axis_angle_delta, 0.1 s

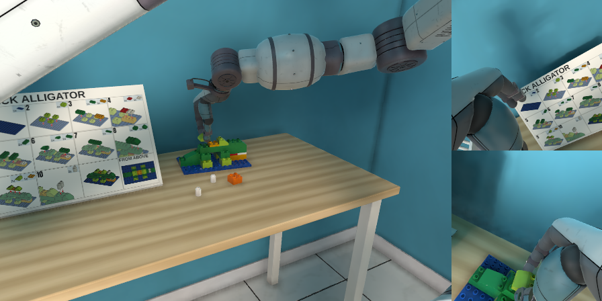R 757 -37 848, 3 0 -100, 98 -20 3, 13, tips 22 35 153, 24 81 154, 9 56 78. L 637 451 1133, 0 0 -100, -100 0 0, 119, tips 21 14 152, 30 -130 154, 6 -130 154. Base. Camera -151 461 1199, 78 -50 -37, -53 -85 1

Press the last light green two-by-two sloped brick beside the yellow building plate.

right position: 0.3 0.1 -1.1; rotation: -0.27 -0.29 -0.92 2.4; gripper: 0.0; thumb: 0.3 2.5 -0.8; index: 0.3 -2.3 -0.8; middle: 0.0 0.0 0.0
left position: 0.0 -0.1 0.0; rotation: -0.89 -0.39 -0.23 0.1
base: 0.0 0.0 0.0
